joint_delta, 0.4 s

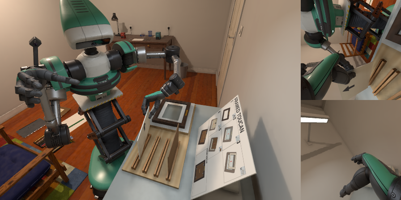R joints 45 17 10 139 15 -80 76, 508 -250 1288, 83 54 -12, 55 -76 35, 96, tips 15 -12 123, 21 106 124, 4 106 125, -13 107 122, -28 104 102. L joints 98 59 -95 106 -39 67 41, 432 78 959, 30 -64 -71, 92 40 3, 0, tips 17 -39 124, 22 -52 126, 6 -49 124, -13 -46 121, -27 -49 109. Torso joints 226. Base. Camera 922 -287 1463, -65 51 -56, 64 77 -4

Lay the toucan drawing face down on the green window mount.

R503501500500500498501500 L612498485483529549718500t503463479i497525487m499511493r501503499l500500500 T499 B500500500
